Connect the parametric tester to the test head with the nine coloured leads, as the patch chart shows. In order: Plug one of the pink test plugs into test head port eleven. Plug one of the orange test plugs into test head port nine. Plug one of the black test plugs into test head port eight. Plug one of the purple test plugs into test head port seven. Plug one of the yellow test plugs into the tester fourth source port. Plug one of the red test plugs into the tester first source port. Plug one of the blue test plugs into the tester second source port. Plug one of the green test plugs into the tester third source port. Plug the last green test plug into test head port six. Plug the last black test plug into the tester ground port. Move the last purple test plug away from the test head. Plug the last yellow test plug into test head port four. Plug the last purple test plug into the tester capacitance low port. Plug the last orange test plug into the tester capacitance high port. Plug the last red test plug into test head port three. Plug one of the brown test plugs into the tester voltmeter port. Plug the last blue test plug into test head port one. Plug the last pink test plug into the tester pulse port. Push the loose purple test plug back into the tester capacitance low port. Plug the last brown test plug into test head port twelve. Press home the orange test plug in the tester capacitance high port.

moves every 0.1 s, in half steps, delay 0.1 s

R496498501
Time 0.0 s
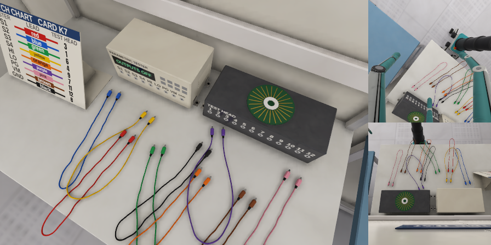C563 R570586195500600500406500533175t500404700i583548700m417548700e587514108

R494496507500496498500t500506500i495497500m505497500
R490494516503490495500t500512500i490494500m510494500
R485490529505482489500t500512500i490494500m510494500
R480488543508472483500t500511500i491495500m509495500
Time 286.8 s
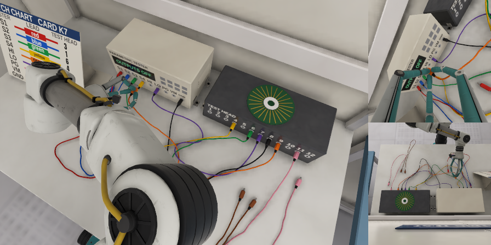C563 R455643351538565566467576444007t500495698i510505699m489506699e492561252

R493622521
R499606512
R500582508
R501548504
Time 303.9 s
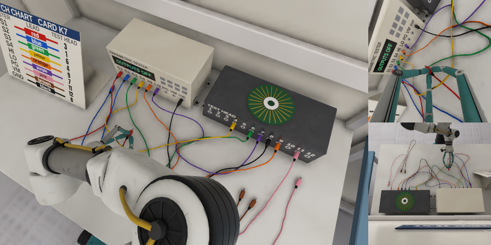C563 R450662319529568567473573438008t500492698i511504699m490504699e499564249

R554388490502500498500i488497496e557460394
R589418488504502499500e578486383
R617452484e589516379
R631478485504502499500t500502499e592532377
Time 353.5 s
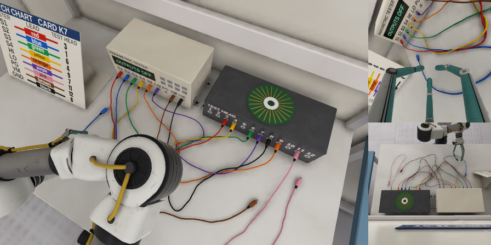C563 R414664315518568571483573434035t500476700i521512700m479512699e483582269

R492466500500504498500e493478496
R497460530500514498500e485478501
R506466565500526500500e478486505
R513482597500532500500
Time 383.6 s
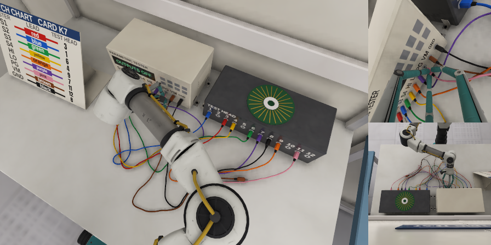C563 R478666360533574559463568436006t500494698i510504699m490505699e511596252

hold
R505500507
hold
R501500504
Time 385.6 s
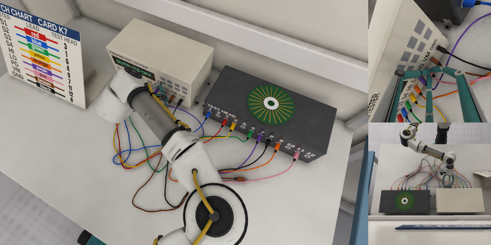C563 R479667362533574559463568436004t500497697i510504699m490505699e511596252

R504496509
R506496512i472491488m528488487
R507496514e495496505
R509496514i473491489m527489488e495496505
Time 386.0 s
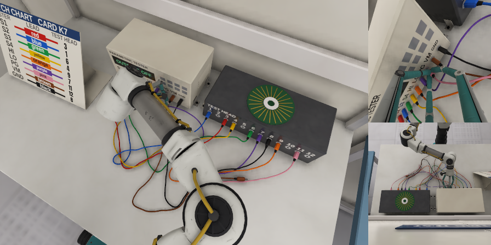C563 R479666363533574559463568436003t500499696i510504699m490505699e511596252

R508496512e497500503
R508496512t500507497i473492489
R505498507t500508497i482488491m521489491
Rt500506498i485488492m518491492
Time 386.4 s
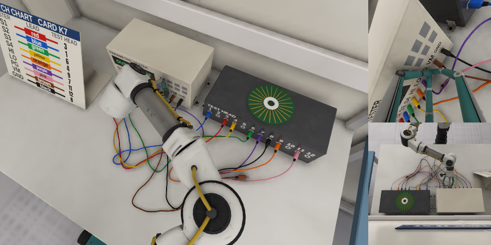C563 R481666365533574559463568436000t500501695i504505698m493503698e510596253

Rt500491505i503499502m499502502
Rt500495503i497496499m504499499
Rt500500501i491494496m509496497
Rt500493503i500500499m501501500
R498498500
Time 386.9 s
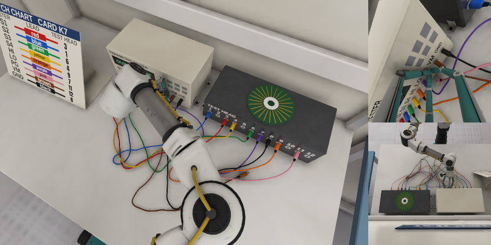C563 R481666365533574559463568436000t500499697i507504699m492503699e510596253

Rm501501500
Rt500492503i499500500
Rt500491503
Rt500489503
R498498500t500485504i502502500m499502500
R494498490t500477503i508505500m494504500
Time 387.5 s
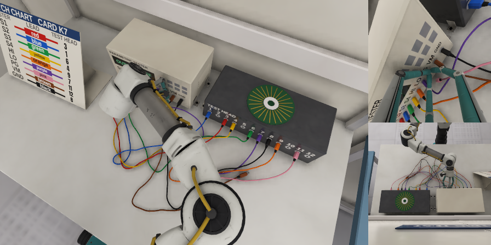C563 R480666365533574559463568436001t500497698i508504700m491504700e510596253

R489498483t500475503i509506500m494504500
R490496481t500476503i507504500
R489496483t500481503i502501500
Ri499499500
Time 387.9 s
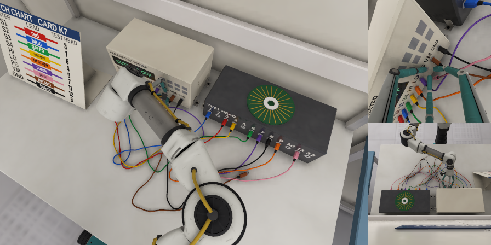C563 R479666362533574559463568436023t500482699i516510700m486508700e511595252

hold
R498496498t500493502
Rt500496502
Rt500497501
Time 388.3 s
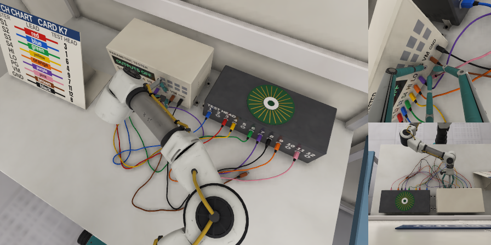C563 R478666361533574559464568436027t500475700i515509700m485508700e511595251

Rt500499501
Rt500500501
Rt500499500i503501500m497502500
R492498490
R483500474t500500499i501501500m498501500
R474496459t500497499i504503500m496502500
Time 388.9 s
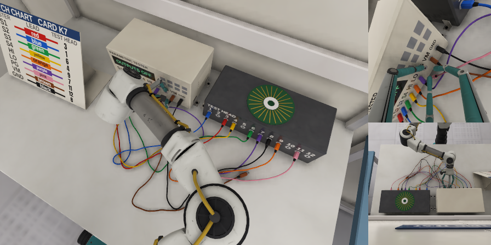C563 R478666361533573559463568436030t500475701i517509700m483510700e511595251

R468492450t500500499
R469486448i503502500
R469480448t500502500m498503500
R473480457e504486491
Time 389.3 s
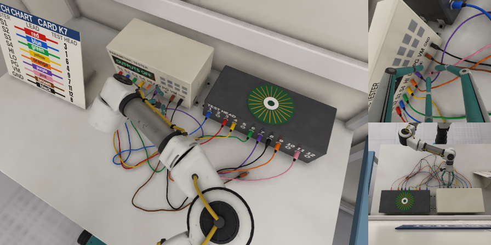C563 R475665354533573560463568437035t500474700i521512700m478506700e513594250

Rm502512500e504488493
Rm501503500
Rm500499500
Rm500498500
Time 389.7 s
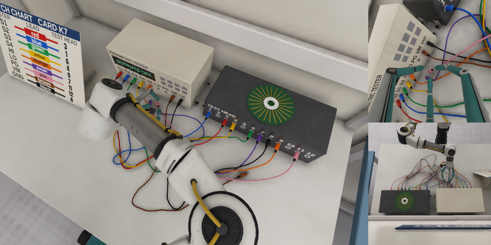C563 R472663349533573559463568437036t500476700i521512700m479514700e513592248

hold
hold
R498498502497494497500
R500498502493486496500
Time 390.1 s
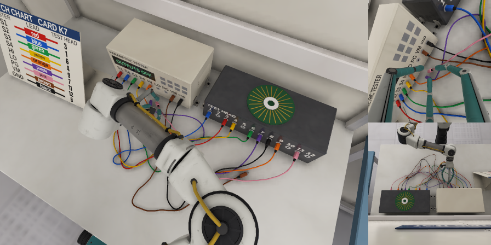C563 R472663349533573559463568436036t500476700i521512700m479512700e513592248

R501498504487476493500
R505500507484468490500
R504500509480462489500
R506500510480460489500
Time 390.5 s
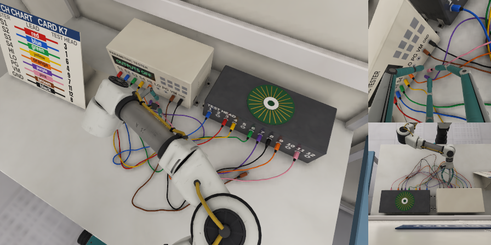C563 R472664349529576558473565429036t500476700i521512700m479512700e514592247

R504498509478458489500
R504498509478458487500
R504500511478458487500e503500497
R504500511478458487500
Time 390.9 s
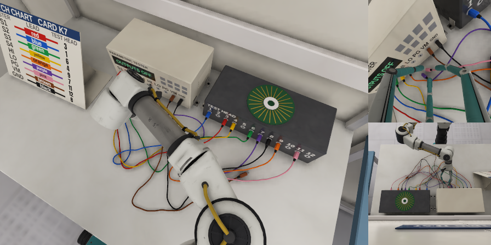C563 R473664351522581554495557418036t500476700i521512700m479512700e515592246

R504500511480458489500
R504500511480458489500
R504500511478458489500
R504500511478458487500
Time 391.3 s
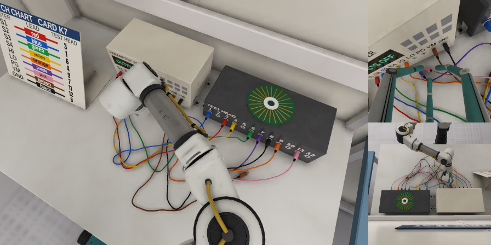C563 R473665352515586549518546413036t500476700i521512700m479512700e515592246

R501500513478458487500
R503500513478458487500
R504500511480458489500
R502500511480460489500
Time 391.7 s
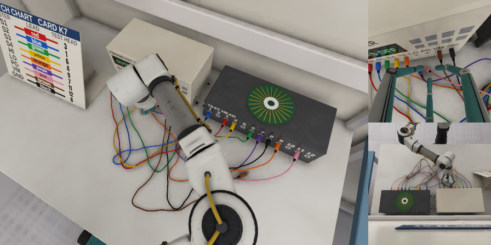C563 R474666354511591541541533415036t500476700i521512700m479512700e513593249

R500500508484468490500
R499498506487476493500
R497498503493484494500
R500498502497492497500
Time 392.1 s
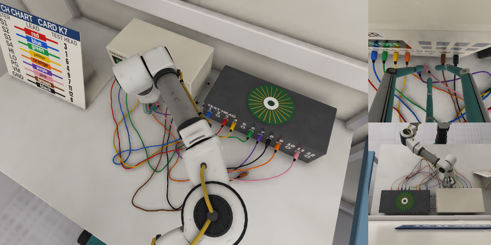C563 R474666355509594533559522422036t500476700i521512700m479512700e510594252

R498498500
hold
hold
R494502501502496498500t500505500i495497500m505497500
R491508502505492495500
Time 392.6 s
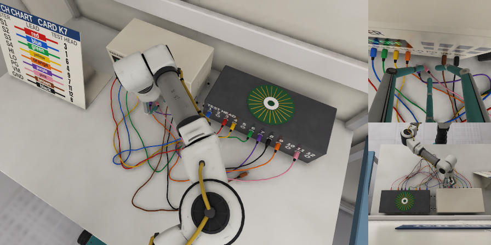C563 R474666355508594532562520424036t500476700i521512700m479512700e509594253

R489512504508488494500t500505500
R487514505508486494500t500505499i494497498m506496498
R487514505508486494500t500501500i499500500m501499500
R487516505508486494500i501500500
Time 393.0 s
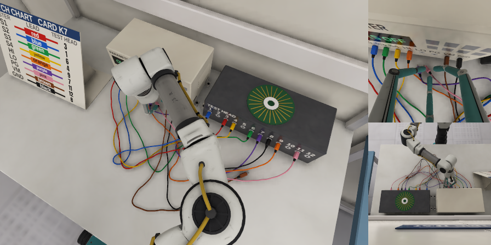C563 R473668356509593535566521428022t500482699i515509699m485509699e510594253

R489520504506488493500
R491526502505490495500
R492528500
R496528501e500508502
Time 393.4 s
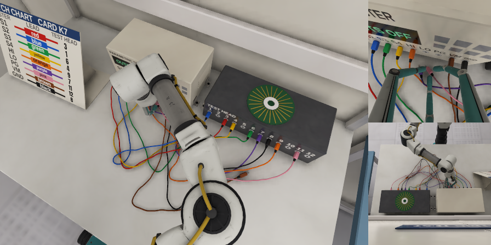C563 R472671357510592539572521434023t500482700i516509699m485509700e510596253

R498518500e500506502
Rt500503500i498499500m503499500
R498502500t500505500i496498500m505497500
R500502498t500505500i496498500
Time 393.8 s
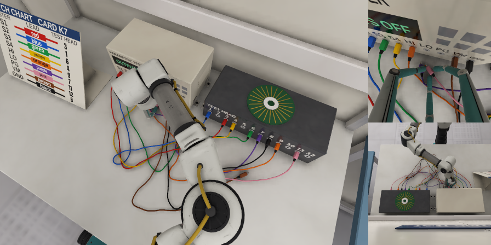C563 R471675358509591540573521435022t500483700i516509699m486508700e510597253

Rt500505500i496498500m505497500
Rt500502499i498499499m502499499
Rt500506498i492496497m508496497
R498500500t500509497i488493496m511494496
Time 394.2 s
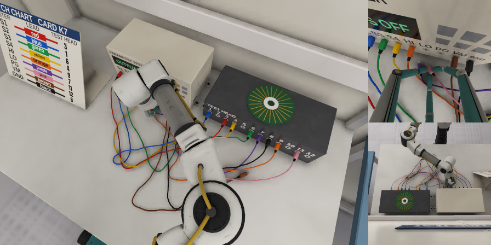C563 R472675357509591540573521435014t500487700i513508700m489506700e511597253

Ri488493496m512494496
hold
hold
Rt500506498
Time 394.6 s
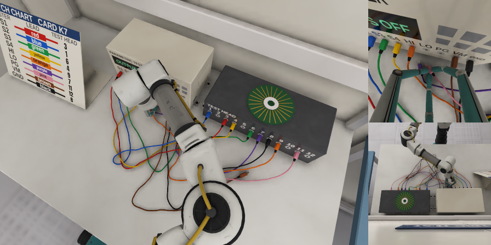C563 R472675357509591540573522435009t500491698i512506699m491503699e511597253

R498498500
R498480500
R498458500
R497434497502502500500
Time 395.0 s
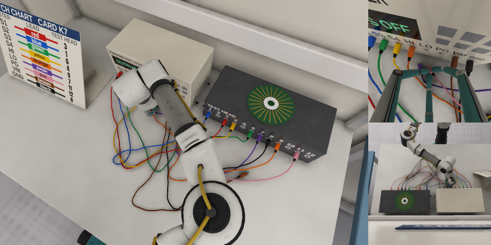C563 R472675357509591540573521435008t500492698i512505699m491503699e511597253

R495422495503506503500t500502500i487496496m512496496
R494436490508516508500
R492458488514526511500
R493478484519534517500i488497496m512497495
